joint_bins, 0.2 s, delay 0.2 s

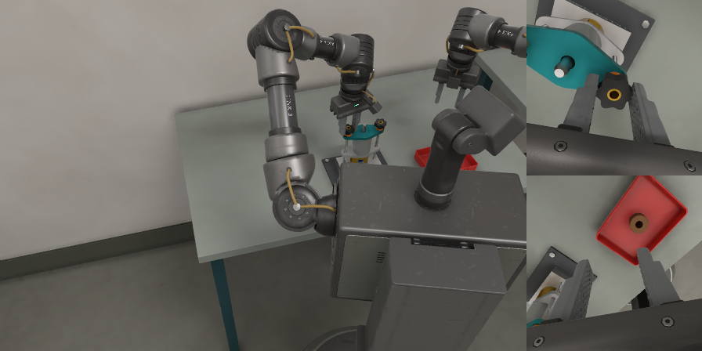R joints 126 7 -129 77 -64 42 -6, 600 -143 231, 0 0 -100, -29 -96 0, 46. L joints 129 16 -124 109 -57 28 32, 494 142 195, 0 0 -100, -53 85 0, 32. Torso joints 683. Base. Camera -578 223 1172, 66 11 -74, 12 -99 -4

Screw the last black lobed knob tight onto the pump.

128 128 128 129 128 128 128 106 129 127 128 129 129 127 43 52 128 128 128 128
